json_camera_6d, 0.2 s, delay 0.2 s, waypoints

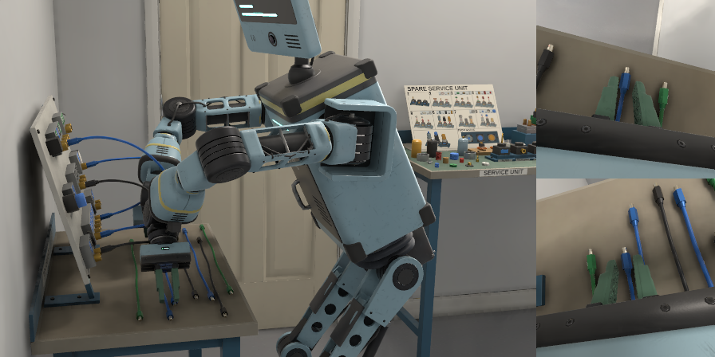R -329 153 2063, -17 53 83, 97 -4 22, 21. L -220 262 1615, 16 85 -50, -97 4 -23, 21. Base. Camera 674, 1 -97 -23
{"right": {"position": [-0.329, 0.153, 2.063], "rotation": [-0.148, -0.849, 0.508, 0.975, -0.038, 0.220], "gripper": 0.021}, "left": {"position": [-0.220, 0.262, 1.615], "rotation": [0.177, -0.522, -0.835, -0.971, 0.043, -0.233], "gripper": 0.021}, "base": [0.000, 0.000, 0.000]}

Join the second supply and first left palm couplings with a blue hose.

{"right": {"position": [-0.329, 0.161, 2.075], "rotation": [-0.155, -0.849, 0.505, 0.973, -0.042, 0.229], "gripper": 0.017}, "left": {"position": [-0.220, 0.274, 1.608], "rotation": [0.170, -0.519, -0.838, -0.973, 0.047, -0.226], "gripper": 0.021}, "base": [0.001, 0.000, 0.001]}
